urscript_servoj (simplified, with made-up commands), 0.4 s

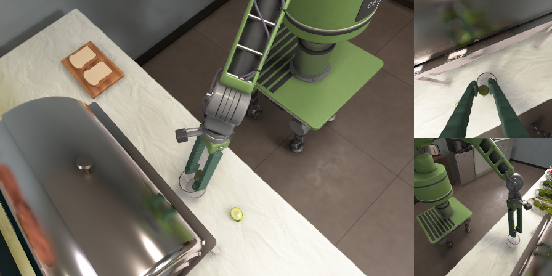R joints 76 68 61 -23 33 -132, 212 -827 143, -12 -39 -91, -96 28 1, 33. Torso joints 96. Camera 507 -902 927, -41 21 -89, 66 74 -14
servoj([1.3203, 1.1827, 1.0601, -0.4007, 0.5739, -2.3063])
rq_move(195)
set_torso([0.096])

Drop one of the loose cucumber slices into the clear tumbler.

servoj([1.3659, 1.2862, 0.8196, -0.2434, 0.7724, -2.4439])
